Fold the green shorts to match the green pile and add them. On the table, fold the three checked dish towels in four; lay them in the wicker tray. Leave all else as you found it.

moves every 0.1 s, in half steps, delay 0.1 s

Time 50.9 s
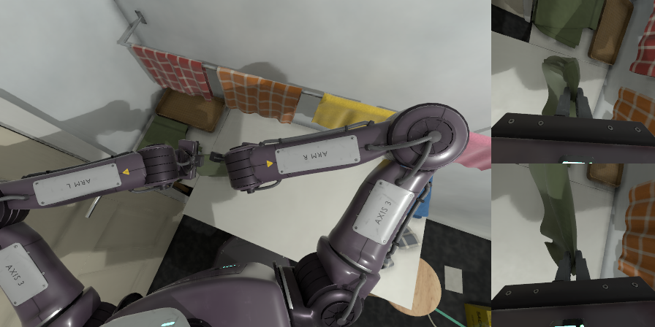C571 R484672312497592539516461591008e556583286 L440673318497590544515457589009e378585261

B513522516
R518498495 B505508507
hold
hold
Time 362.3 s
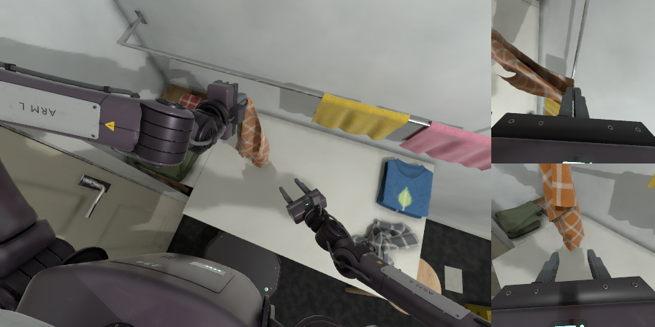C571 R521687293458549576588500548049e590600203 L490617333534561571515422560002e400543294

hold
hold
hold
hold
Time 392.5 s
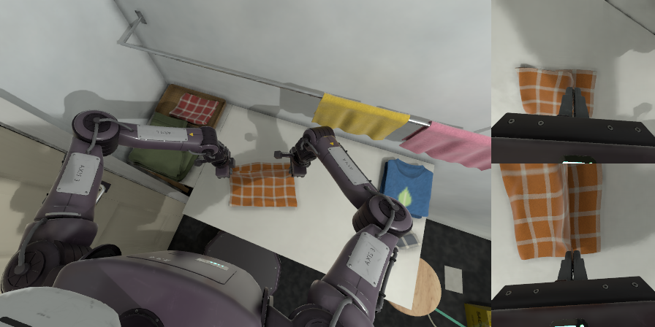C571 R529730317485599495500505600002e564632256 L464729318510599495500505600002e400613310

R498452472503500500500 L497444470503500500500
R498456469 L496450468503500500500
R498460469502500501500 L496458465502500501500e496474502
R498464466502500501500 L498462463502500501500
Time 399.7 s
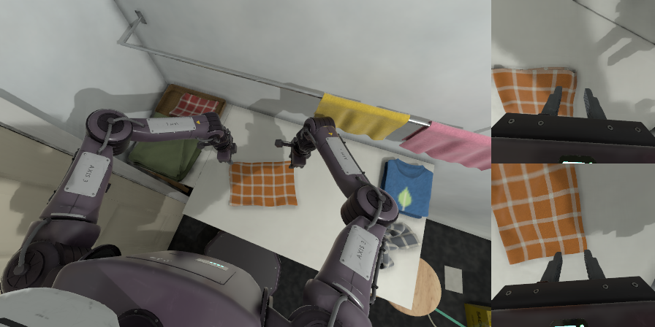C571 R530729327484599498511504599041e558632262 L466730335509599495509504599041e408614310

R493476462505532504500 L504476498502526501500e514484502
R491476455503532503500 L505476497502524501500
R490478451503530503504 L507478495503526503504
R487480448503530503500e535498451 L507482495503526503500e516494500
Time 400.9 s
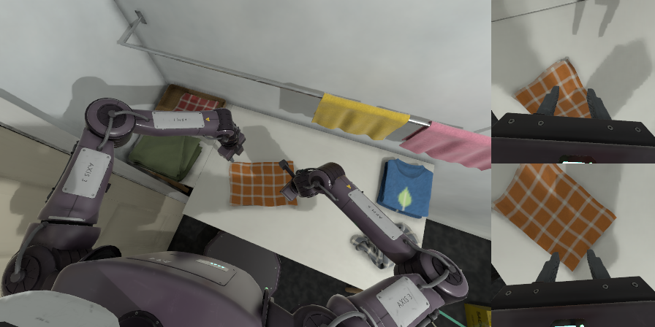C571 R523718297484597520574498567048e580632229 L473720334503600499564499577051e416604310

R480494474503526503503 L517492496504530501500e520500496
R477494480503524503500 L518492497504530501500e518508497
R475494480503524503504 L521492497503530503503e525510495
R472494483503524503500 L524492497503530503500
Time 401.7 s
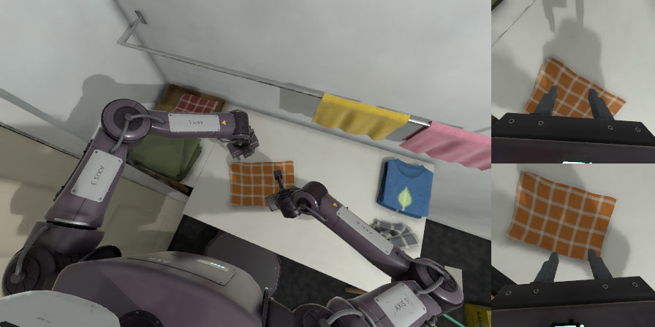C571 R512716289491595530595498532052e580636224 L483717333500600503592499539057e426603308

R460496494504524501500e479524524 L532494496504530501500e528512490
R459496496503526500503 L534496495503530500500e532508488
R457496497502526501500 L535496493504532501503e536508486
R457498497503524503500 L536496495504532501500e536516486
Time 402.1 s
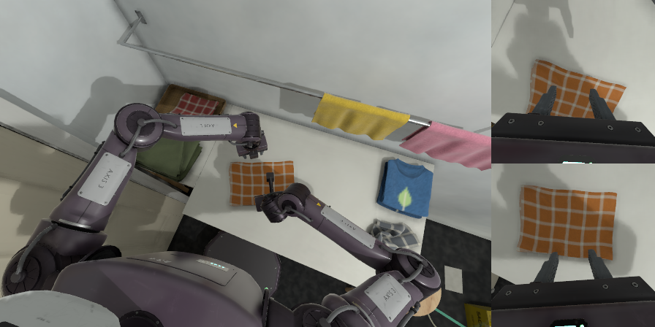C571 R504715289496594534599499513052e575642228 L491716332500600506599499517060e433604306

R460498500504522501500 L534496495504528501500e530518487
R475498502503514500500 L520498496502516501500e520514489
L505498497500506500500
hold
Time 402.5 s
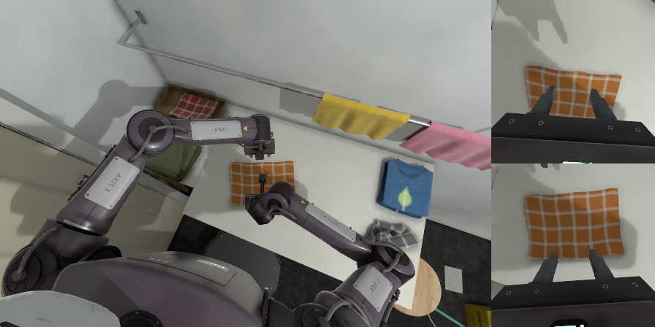C571 R498715289500593536600500500055e568649233 L498716332500600508600500500060e438606304

R497498497500500500500
hold
hold
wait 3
L494500498
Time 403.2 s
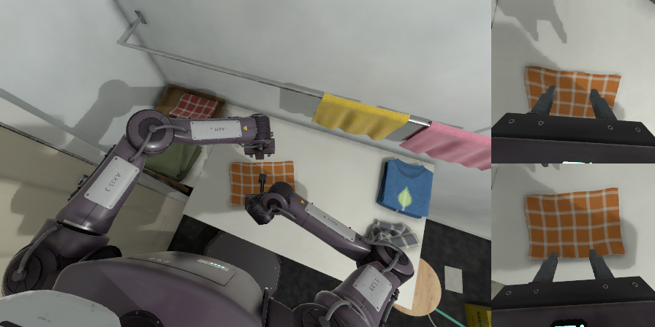C571 R497715289500593536600500500055e568649233 L498716332500600508600500500060e438606304

hold
hold
hold
R498502499 L497502497
R498514499e502512501 L497512497e504518498
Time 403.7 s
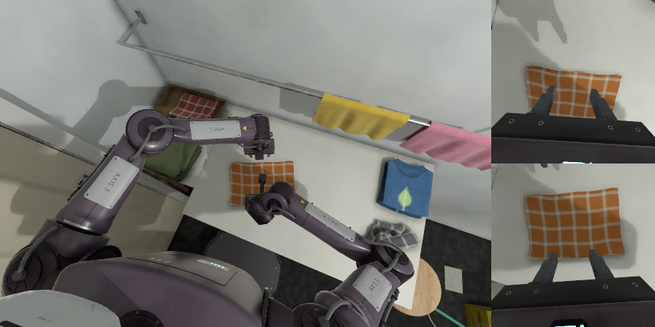C571 R497715289500593536600500500055e568649233 L497716332500600508600500500060e438606304

R498528499e500530503 L497528497e504534498
R498542499e499540502 L498542499e504546498
R497550500e501540498 L498550499e507552495
R498546499e501538498 L497544497e505548497
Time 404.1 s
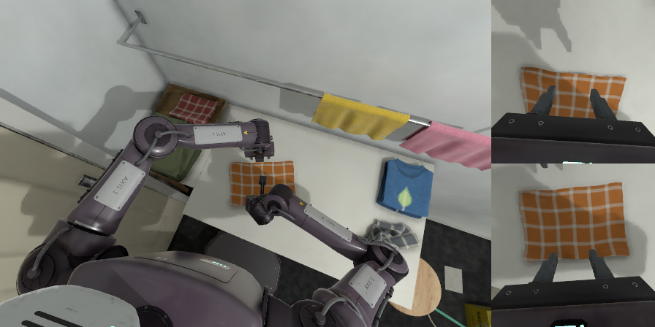C571 R497723289500593536600500500055e568654233 L497724332500600508600500500060e438612304

R498540496e500538500 L497540497e504544498
R497536497e499540502 L497536497e504542498
R497538497e499540502 L497538497e504544498
R497538500e500540503 L497536500e504542498
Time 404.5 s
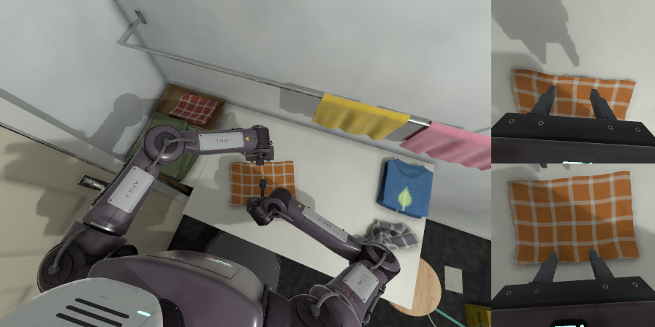C571 R498732289500593536600500500055e568663232 L497733332500600508600500500060e438622303

R498538499e500540503 L497538500e504544498
R498534499e499540504 L498534499e501542498
R498526499e498540506 L497524497e500534500
Re496524505 L497510497
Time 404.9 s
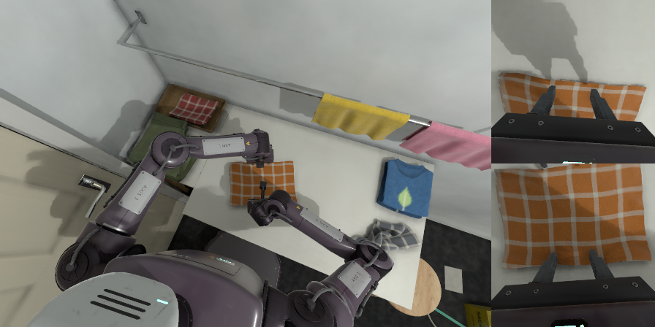C571 R498740289500593536600500500055e568672232 L497741332500600508600500500060e438631304

hold
hold
hold
hold
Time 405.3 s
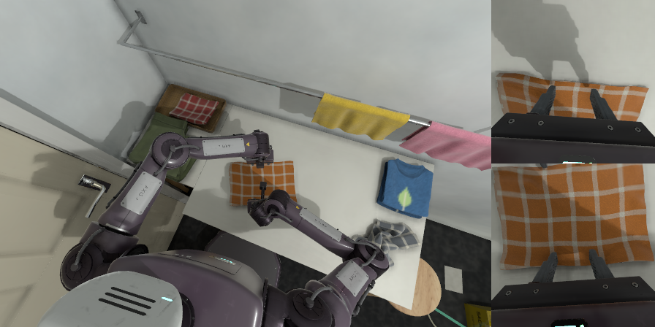C571 R498741289500593536600500500055e568675233 L497742332500600508600500500060e438632304

R499506502 L499506502497500500500
R500512503500500500503 L499512504493500499503
R502512501 L500514503490500499500e514532491
R500512500 L500512500492500501500e515536489
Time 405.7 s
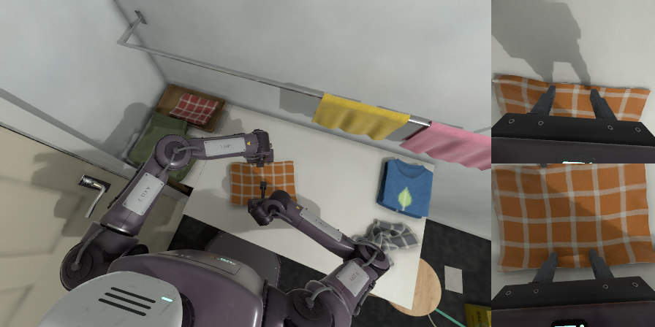C571 R498743289500593536600500500055e568675232 L498744333500600504600500500060e439634303

R498510499 L498510499494500500500e512528489
R498508499500500500503 L498510499
R497508497 L497508497498500499500
R497508497 L497506497
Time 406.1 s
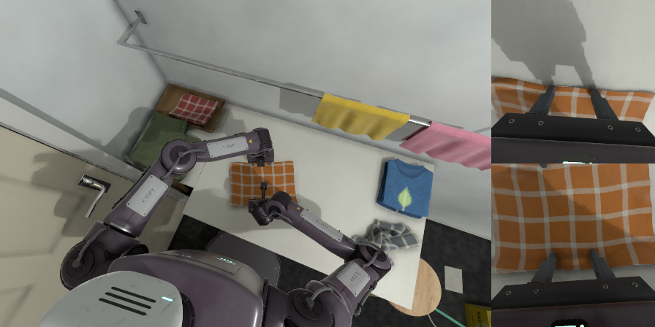C571 R498746290500593535600500500058e569675232 L498747333500600500600500499063e441640301

hold
R498500499500500500497 L497500497
hold
hold
R497498500500500500496 L497500497
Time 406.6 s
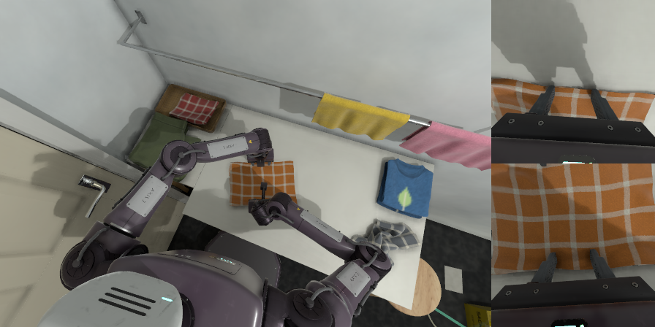C571 R498747289500594535600500500058e569675231 L498747333500600500600500500063e441640301

R497500500500500500508
R498500499500500500503
hold
hold
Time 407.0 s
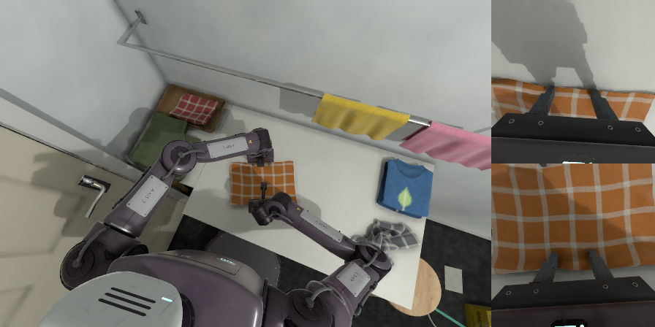C571 R498747290499594535600501500054e569675232 L498747333500600500600500500063e441640301

hold
hold
R498502499 L497504497
R498504499501500498490 L497506497500500500490
R498504499501500498490 L497506497500500500490
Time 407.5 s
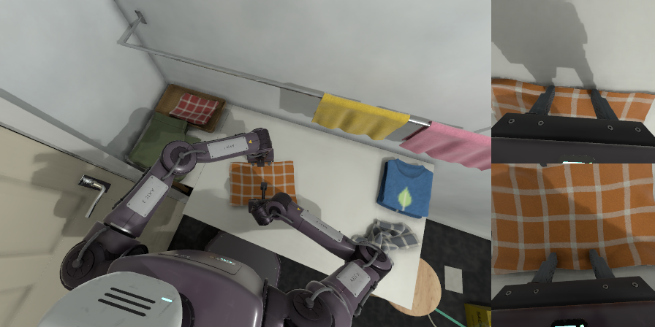C571 R498747290500593536600500500057e569674231 L498747333500600500600500500063e441640301

R498504499500500500490 L497506497500500500490
hold
R498504499500500500503
hold
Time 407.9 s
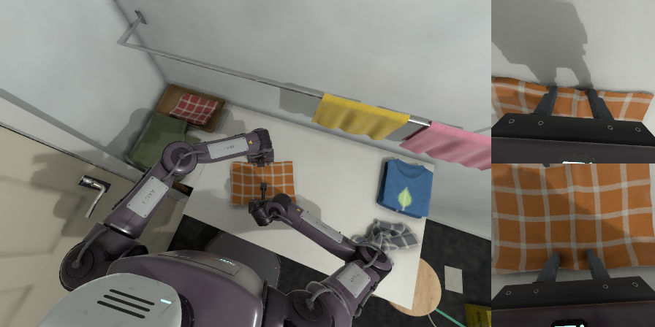C571 R498747290500593536600500500047e569674231 L498747333500600500600500500054e441641301

hold
R498504499497500500493 L496506499500500500490
R498504499497500500490 L496506499500500500490
R498504499500500500490 L496506499500500500503
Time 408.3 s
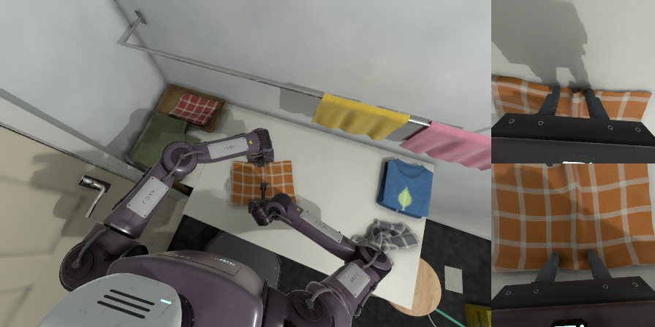C571 R498747290500593536600500500050e569675231 L498747333500600500600500500045e441641301

R498504499500500500490
hold
R498504499500500500503
hold
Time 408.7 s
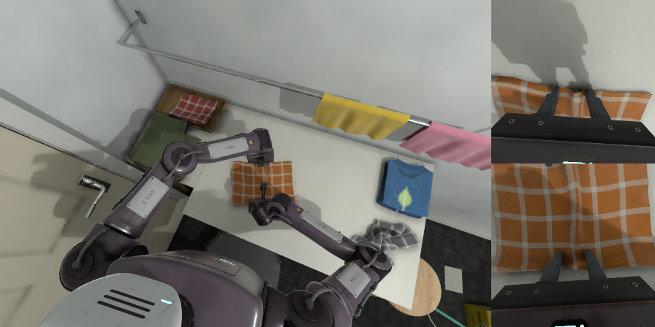C571 R498747290500593536600500500040e569675231 L498747333500600500600500500047e441641301

R498504499500500500493 L496506499500500500490
L496506499500500500490
R500504500498500499490 L496506499500500500490
R500504500498500499490
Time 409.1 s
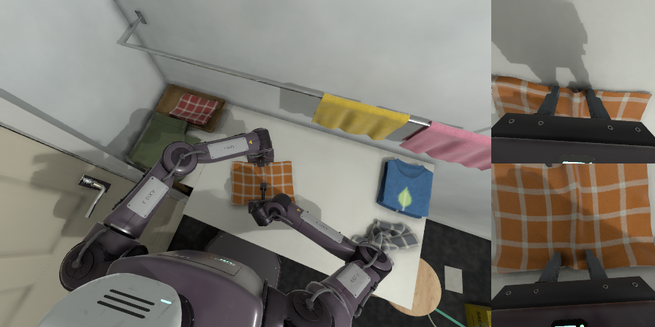C571 R498747290500593536600500500042e569674231 L498747333500600500600500499047e441641301

R498504499
R498504499500500500503
R498504499500500500493 L497506497500500500490
R500504497500500500490 L497506497500500500490
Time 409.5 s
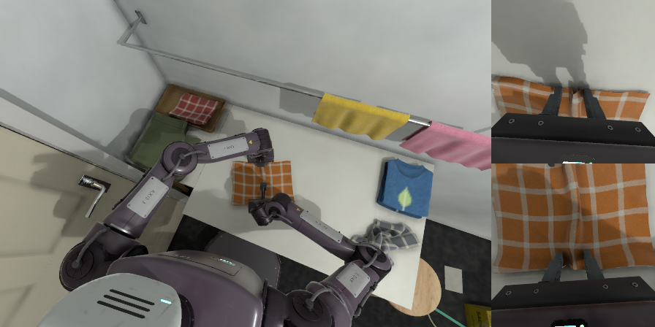C571 R498747290500593536600500500036e569675231 L498747333500600500600500499038e441641301

R500504497500500500490
R498504499498500499490
hold
L496506499500498500503
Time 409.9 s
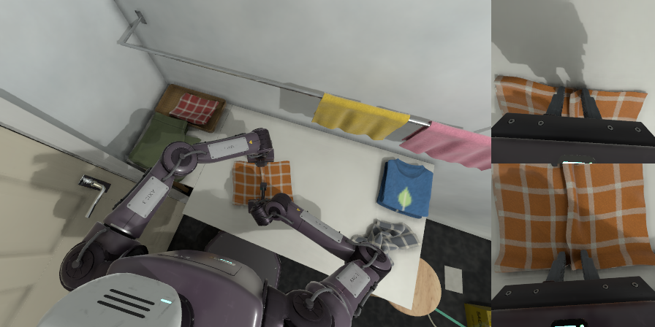C571 R498747290500593536600500500026e569675231 L498747333500600500600500499028e441641301

hold
R500504497500500500493 L496506499500500500490
L496506499500500500490
R498504499500500500493 L496506499502500501490
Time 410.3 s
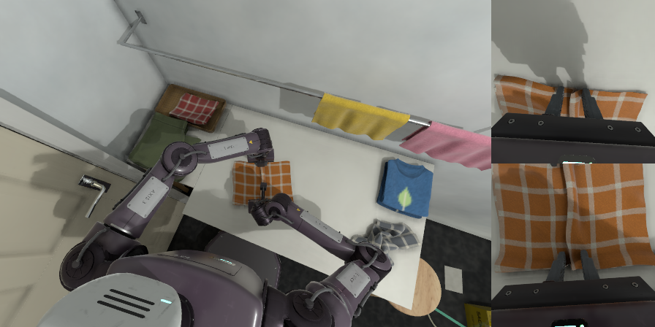C571 R498747290500593536600500500026e569675231 L498747333500600499600500500031e441641301

hold
hold
hold
R500504497498500499490 L493506499500500500490
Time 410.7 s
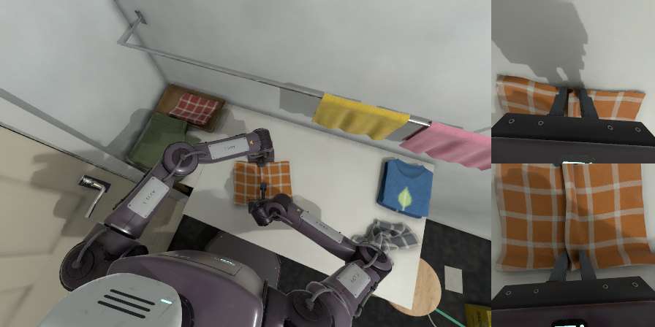C571 R498747290500593536600500500020e569674231 L498747333500600500600500500022e442641301

R500504497498500499490 L493506499500500500490
R498504499500500500503
hold
R500504497498500499493 L493506499500500500493
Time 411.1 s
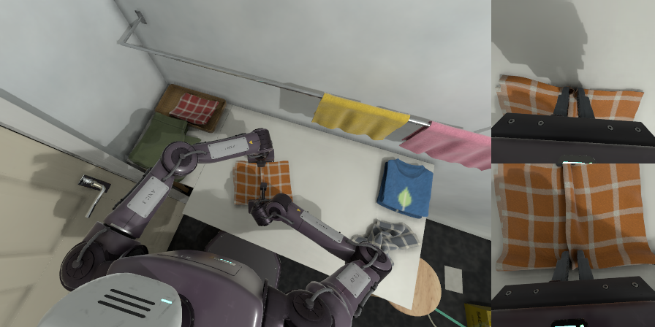C571 R498747290500593536600500500014e569674231 L498747333500600500600500500014e441641301

R500504497498500499493 L493506499500500500493
R498504499 L494506500502500501496
hold
hold
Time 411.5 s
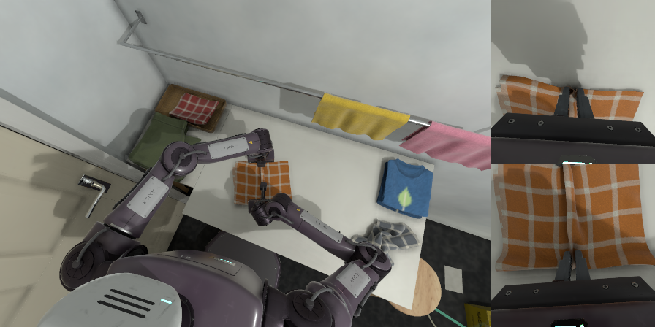C571 R498747290500593536600500500007e569675231 L498747332500600500600500499012e441641301

hold
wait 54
R497498497 L494500500
R497492497 L494494500
R498486499 L494488500
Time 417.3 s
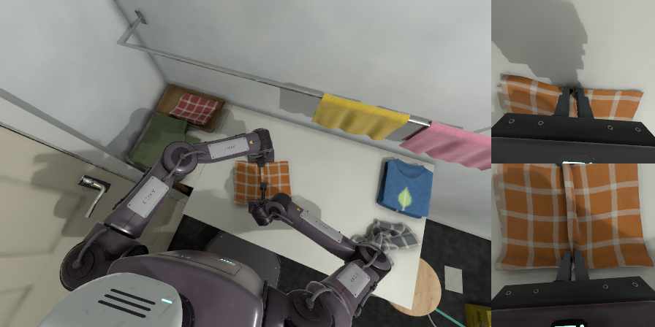C571 R498746290500593536600500500005e569675231 L498747332500600500600500499012e441640301

R498480499500500500495 L496480499
R497478497 L497476497500500500490
R497478497 L497476497
R498478499 L496478499
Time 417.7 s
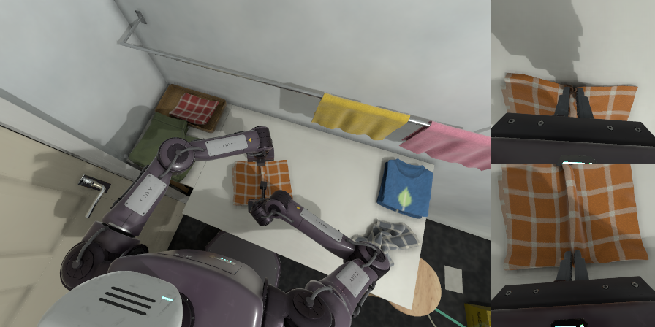C571 R498742289500593536600500500002e568675232 L498743333500600500600500499011e440638302

R497480500 L496480499
R497484500 L497484497
R498488499 L497488497
hold
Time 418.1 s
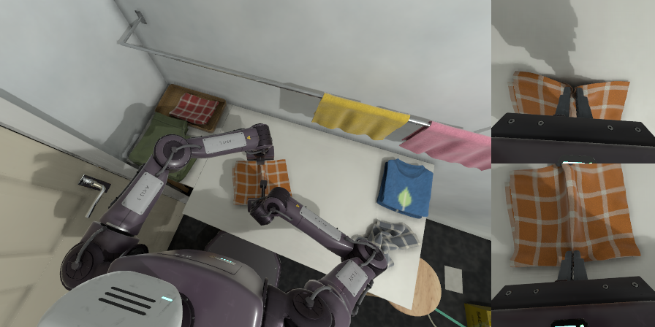C571 R498738290500593536600500500002e567676233 L498740333499600500600501500010e439635303

hold
hold
hold
R500490500 L498490499501498498500
R503482500500498500500e505488512 L499480502500496497500
